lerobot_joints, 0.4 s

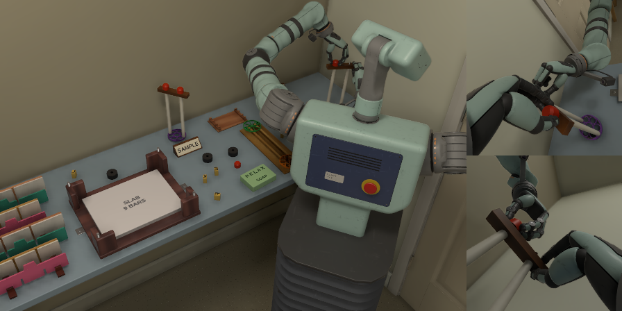R joints 53 2 -48 62 -99 -53 153, 616 123 198, 90 44 0, 0 0 100, 2, tips 13 28 104, 13 47 106, 5 38 53. L joints 76 53 -42 73 132 -97 -12, 580 185 222, 0 -1 -100, -25 97 -1, 15, tips 13 -25 105, 20 -52 106, 5 -53 105. Torso joints 251. Base. Camera -1104 -79 1221, 70 28 -66, 37 -93 0
{"right_j1.pos": 53.4, "right_j2.pos": 2.3, "right_j3.pos": -48.0, "right_j4.pos": 61.7, "right_j5.pos": -98.6, "right_j6.pos": -52.6, "right_j7.pos": 153.0, "right_grip.pos": 2, "right_thumb_x.pos": 12.9, "right_thumb_y.pos": 28.1, "right_thumb_z.pos": 104.4, "right_index_x.pos": 13.4, "right_index_y.pos": 47.1, "right_index_z.pos": 105.8, "right_middle_x.pos": 5.5, "right_middle_y.pos": 38.0, "right_middle_z.pos": 52.5, "left_j1.pos": 75.6, "left_j2.pos": 52.9, "left_j3.pos": -42.2, "left_j4.pos": 73.4, "left_j5.pos": 131.7, "left_j6.pos": -96.5, "left_j7.pos": -12.5, "left_grip.pos": 19, "left_thumb_x.pos": 13.2, "left_thumb_y.pos": -24.9, "left_thumb_z.pos": 104.5, "left_index_x.pos": 20.2, "left_index_y.pos": -51.6, "left_index_z.pos": 105.5, "left_middle_x.pos": 4.7, "left_middle_y.pos": -53.4, "left_middle_z.pos": 105.3, "t1.pos": 251.3, "forward.pos": 0.0, "left.pos": 0.0, "turn_left.pos": 0.0}

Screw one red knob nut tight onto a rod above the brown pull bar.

{"right_j1.pos": 53.4, "right_j2.pos": 2.2, "right_j3.pos": -48.1, "right_j4.pos": 61.6, "right_j5.pos": -98.6, "right_j6.pos": -52.6, "right_j7.pos": 153.0, "right_grip.pos": 0, "right_thumb_x.pos": 16.5, "right_thumb_y.pos": 57.8, "right_thumb_z.pos": 89.6, "right_index_x.pos": 21.7, "right_index_y.pos": 12.5, "right_index_z.pos": 82.9, "right_middle_x.pos": 5.5, "right_middle_y.pos": 38.0, "right_middle_z.pos": 52.4, "left_j1.pos": 83.9, "left_j2.pos": 42.3, "left_j3.pos": -44.2, "left_j4.pos": 49.5, "left_j5.pos": 152.8, "left_j6.pos": -126.1, "left_j7.pos": -34.6, "left_grip.pos": 1, "left_thumb_x.pos": 12.3, "left_thumb_y.pos": -38.8, "left_thumb_z.pos": 100.5, "left_index_x.pos": 19.2, "left_index_y.pos": -45.5, "left_index_z.pos": 103.7, "left_middle_x.pos": 4.6, "left_middle_y.pos": -47.4, "left_middle_z.pos": 103.3, "t1.pos": 251.2, "forward.pos": 0.0, "left.pos": 0.0, "turn_left.pos": 0.0}
